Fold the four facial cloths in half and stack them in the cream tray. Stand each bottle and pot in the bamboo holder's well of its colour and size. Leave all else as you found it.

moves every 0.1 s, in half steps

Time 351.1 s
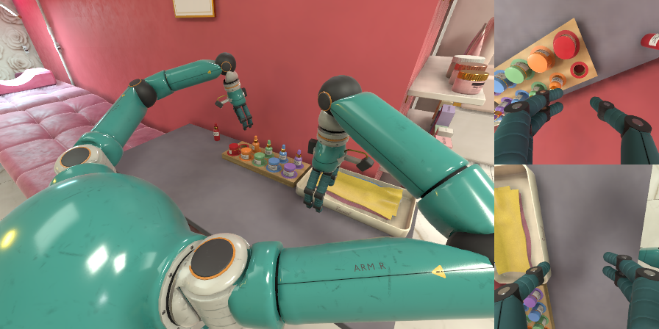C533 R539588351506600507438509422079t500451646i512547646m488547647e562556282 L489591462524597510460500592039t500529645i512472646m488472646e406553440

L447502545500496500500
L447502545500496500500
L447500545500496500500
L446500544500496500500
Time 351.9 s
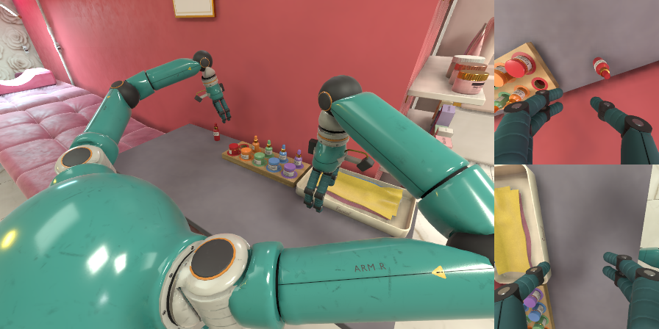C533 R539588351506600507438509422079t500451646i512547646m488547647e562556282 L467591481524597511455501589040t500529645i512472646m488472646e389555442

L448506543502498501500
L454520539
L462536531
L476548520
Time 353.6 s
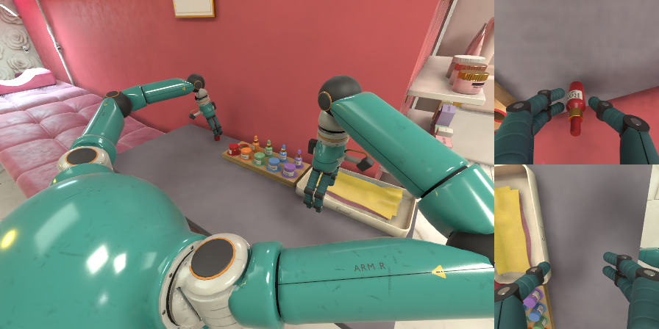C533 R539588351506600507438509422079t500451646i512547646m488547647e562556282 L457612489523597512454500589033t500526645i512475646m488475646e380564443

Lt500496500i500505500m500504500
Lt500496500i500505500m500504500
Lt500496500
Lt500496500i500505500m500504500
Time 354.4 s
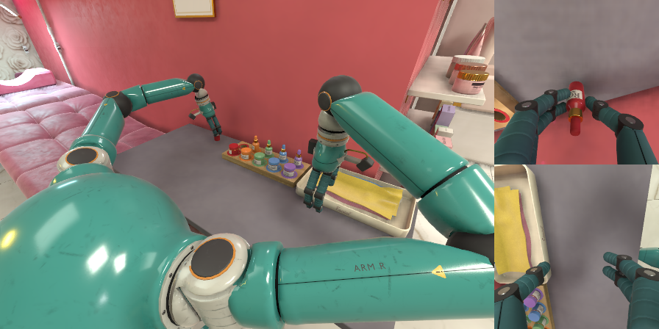C533 R539588351506600507438509422079t500451646i512547646m488547647e562556282 L457612489523597512454500589022t500520646i512483647m488480646e380564443

Lt500492497i500504498m500504499
Lt500491497i500506498m500506499
Li500506498m500506498
Lt500492497i500507498
Lm500506498
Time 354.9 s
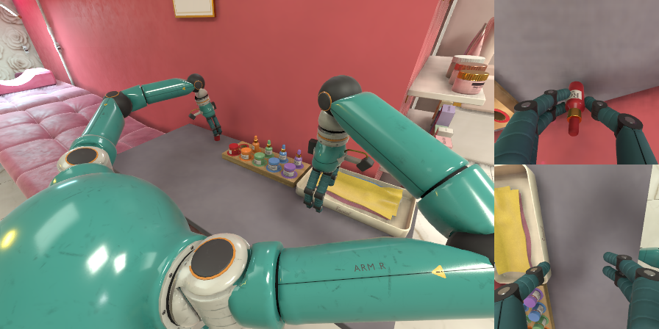C533 R539588351506600507438509422079t500451646i512547646m488547647e562556282 L457612489523597512454500589019t500519645i512483646m488481646e380564443

hold
hold
L500494500
L500486500
L502478501
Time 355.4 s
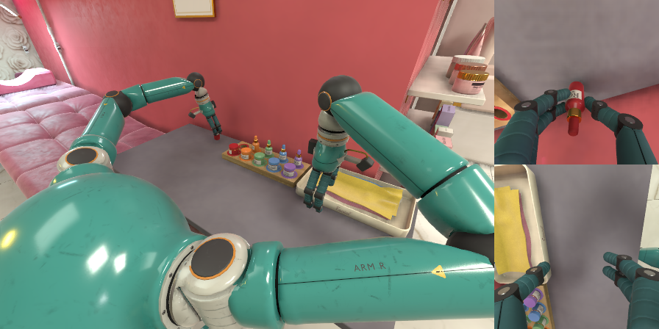C533 R539588351506600507438509422079t500451646i512547646m488547647e562556282 L457611489523597512455500589019t500519645i512483646m488481646e380563443

L500472500
L501466498
L503460497
L511458490
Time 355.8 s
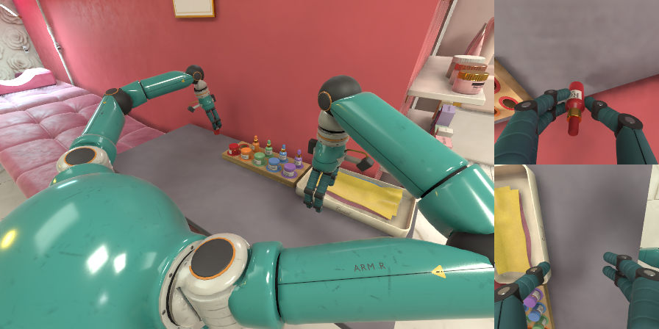C533 R539588351506600507438509422079t500451646i512547646m488547647e562556282 L457603489523597512455500589019t500519645i512483646m488481646e381561442

L521460483e519476497
L531472474500502500500
L536484468500504500500
L537494466500504500500
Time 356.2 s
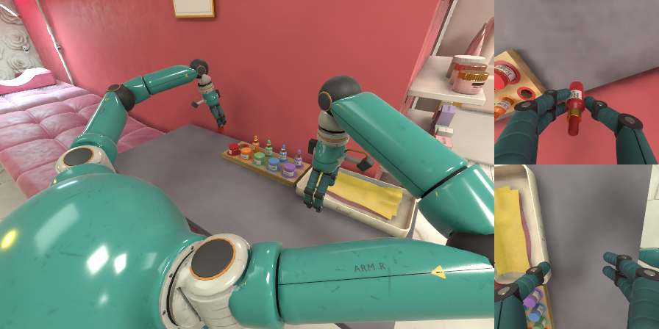C533 R539588351506600507438509422079t500451646i512547646m488547647e562556282 L464598483523597511456500590019t500519645i512483647m488481646e385558442

L539498467500504500500
L541500466500506500500
L540500465
L540500465498504499500
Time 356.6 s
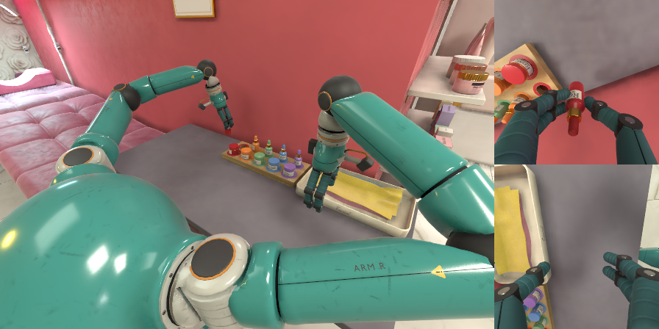C533 R539588351506600507438509422079t500451646i512547646m488547647e562556282 L471598476523597511459500591019t500519645i512483647m488481646e390557442

L540500465498504499500
L540500465500504500500
L540500465500504500500
L540500465
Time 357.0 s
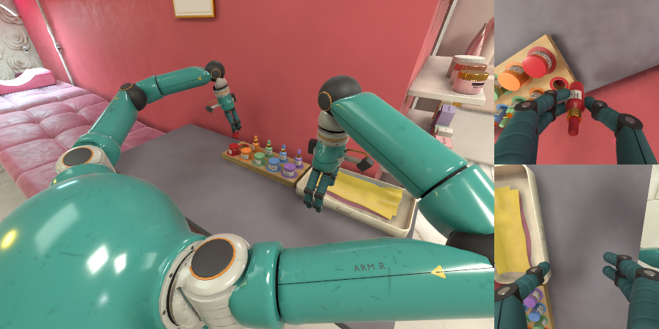C533 R539588351506600507438509422079t500451646i512547646m488547647e562556282 L480598469524597510461500592019t500519645i512483647m488481646e396557442

L539504467
L532512473
L526520476
L518524484
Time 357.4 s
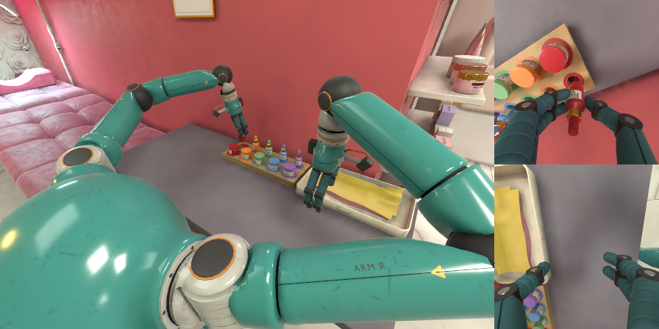C533 R539588351506600507438509422079t500451646i512547646m488547647e562556282 L487601462524597509462500592019t500519645i512483647m488481646e401558442

L510524491
L503520497
L500516500
hold
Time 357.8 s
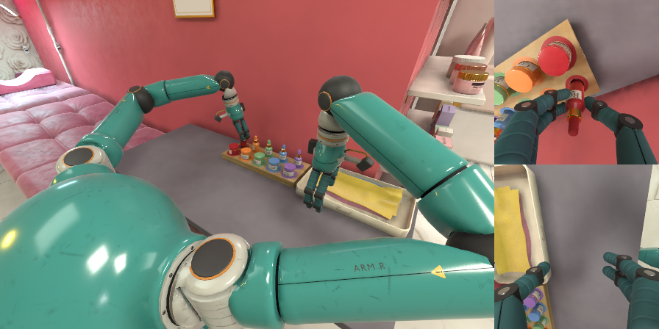C533 R539588351506600507438509422079t500451646i512547646m488547647e562556282 L488605461524597509462501592019t500519645i512483647m488481646e401559443

hold
L500500500
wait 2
L500502500
L502502501
L502506501
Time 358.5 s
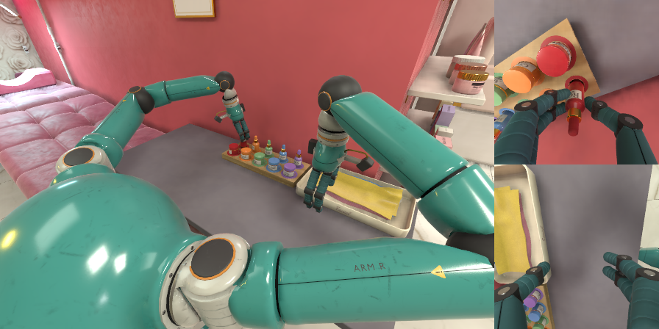C533 R539588351506600507438509422079t500451646i512547646m488547647e562556282 L488606461524597509462501592019t500519645i512483647m488481646e401560443

L500508500
L500508500e498496499
L499508502
L500508500
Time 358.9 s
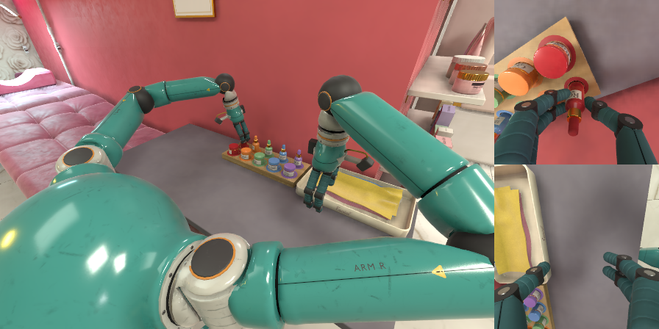C533 R539588351506600507438509422079t500451646i512547646m488547647e562556282 L488608461524597509462501592019t500519645i512483647m488481646e401559443

L498512499
L500510500
L500508500t500493498m500507498
L500508500
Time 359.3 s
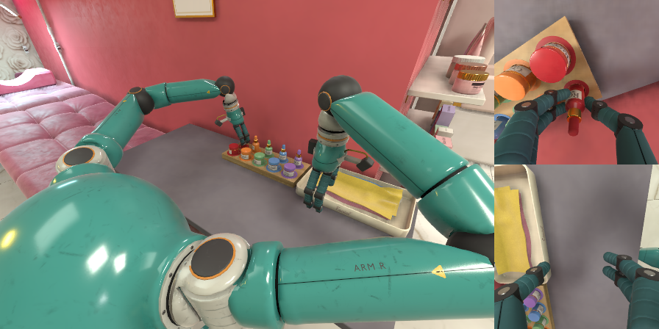C533 R539588351506600507438509422079t500451646i512547646m488547647e562556282 L488610461524597509462501592019t500519645i512483646m488481646e401560443

L500508500
L500506500
L500504500
L500502500
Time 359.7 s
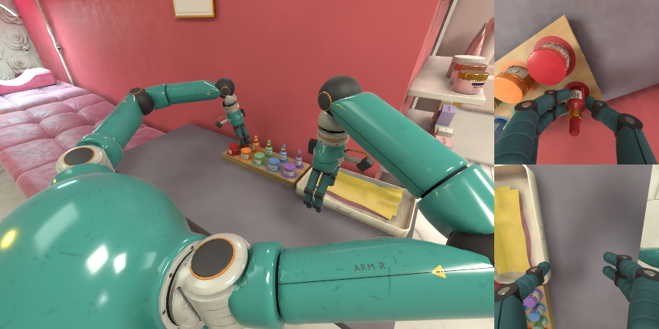C533 R539588351506600507438509422079t500451646i512547646m488547647e562556282 L488611461524597509462501592019t500519645i512483646m488481646e401561443

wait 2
Lt500496499i500503499m500503499
Lt500499500i500500501m500500501
Lt500501500i500498500m500498500
Lt500503500i500497500m500497500
Lt500504499i500496499m500496499
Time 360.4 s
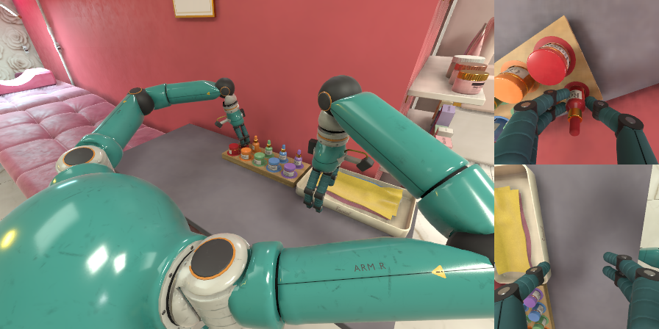C533 R539588351506600507438509422079t500451646i512547646m488547647e562556282 L488611461524597509462501592023t500521646i512482647m488480647e401561443

Lt500506500i500493500m500495500
Lt500504500
hold
Lt500501500
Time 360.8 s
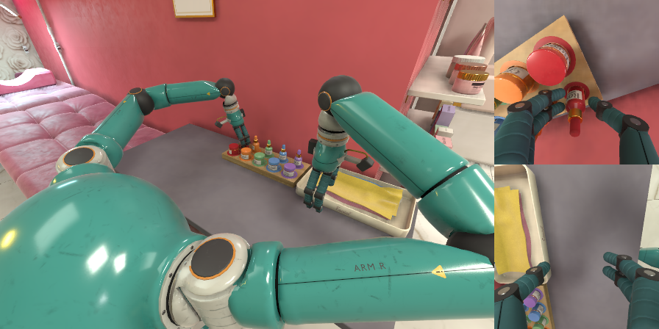C533 R539588351506600507438509422079t500451646i512547646m488547647e562556282 L488611461524597509462501592034t500526645i512475647m488475647e401561443

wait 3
L500494500
L500486500
L500478500
L500474500
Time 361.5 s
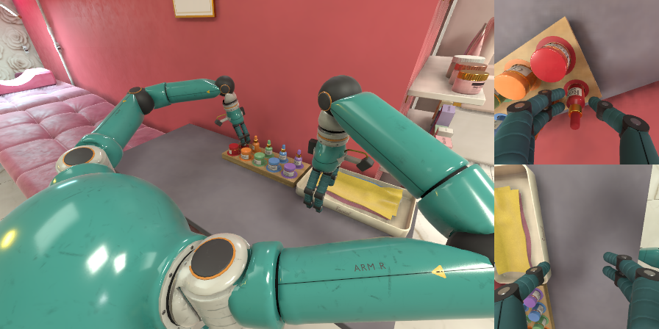C533 R539588351506600507438509422079t500451646i512547646m488547647e562556282 L488609461524597509462501592034t500526645i512475647m488475647e401560443

L500466500
L500462500
L500454500
L499450497t500504500i500496500m500496500
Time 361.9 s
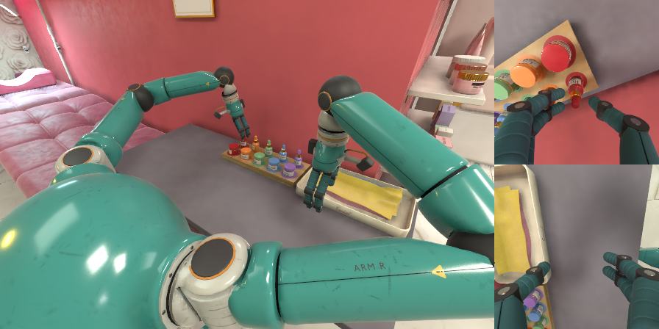C533 R539588351506600507438509422079t500451646i512547646m488547647e562556282 L488600461524597509462501592034t500526645i512475647m488475647e402557442

L492448494t500513500i500487500m500487500
L483448490500502500500t500520500i500480500m500480500
L466460483502504501500t500518500i500482500m500482500
L456476476501508503500
